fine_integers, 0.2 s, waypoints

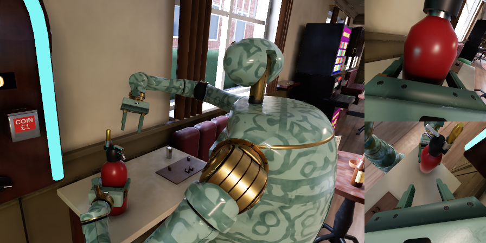R 531 -127 291, -11 49 -87, 77 60 23, 56. L 514 7 123, 37 -93 0, -93 -37 0, 93. Base. Camera 3 649 647, 35 -88 -32, -92 -38 6
53091,-12698,29060,-11464,-25139,-5830,5568,51443,717,12347,14756,-10077,14845,9262,0,0,0

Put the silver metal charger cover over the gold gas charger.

52732,-18613,25458,-8904,-27256,-5281,5568,51371,712,12177,14676,-10195,14827,8270,-22,-32,-4
